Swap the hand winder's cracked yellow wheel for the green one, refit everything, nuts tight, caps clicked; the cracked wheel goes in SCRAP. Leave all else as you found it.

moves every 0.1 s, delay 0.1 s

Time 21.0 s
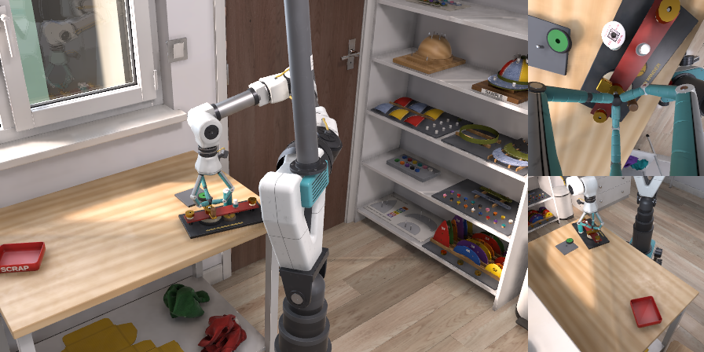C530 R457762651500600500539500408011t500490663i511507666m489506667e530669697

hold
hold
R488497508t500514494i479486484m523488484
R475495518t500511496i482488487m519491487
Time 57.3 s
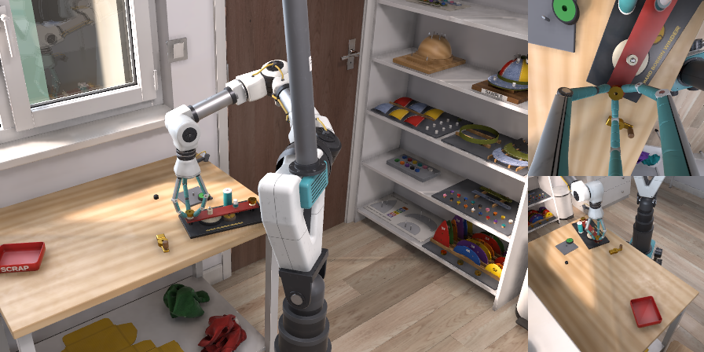C530 R441762645500600500541500409024t500481699i515510699m484507699e511665693

R501498499500427500500
R501499499500427500500e503506502
R500499499500427500500
R500498499500428501500i489492496m513497496
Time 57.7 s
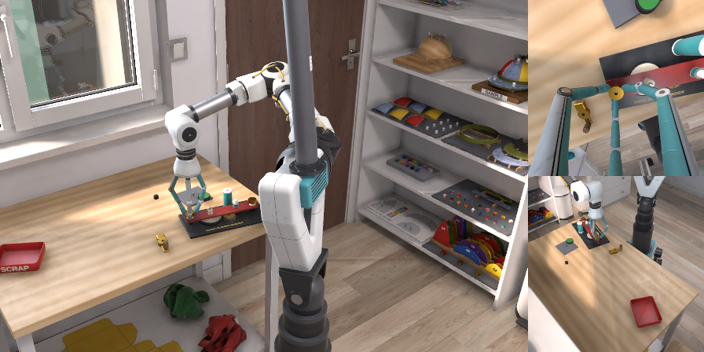C530 R441762645500600499596500474024t500481699i515510699m484508699e512667694

R500498499500428501500e504504502
R500499499500427501500
R500499499501427500500
R500498499501427500500e501504501
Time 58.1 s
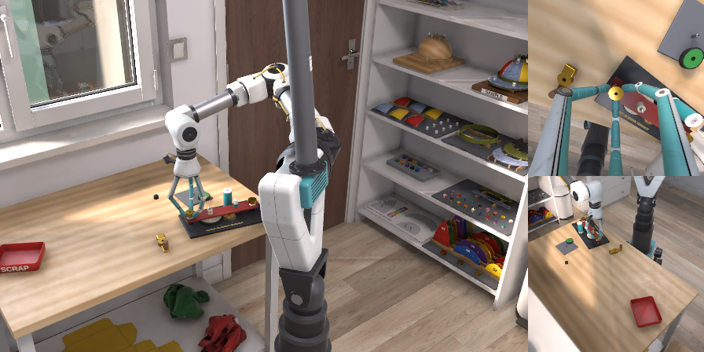C530 R441762645500600499582501557024t500482699i515510699m484508699e512668694

R500498499500427500500
R500498499500427500500e502503501
R500499499500428500500
R500499498500428500500i488492496m514497496
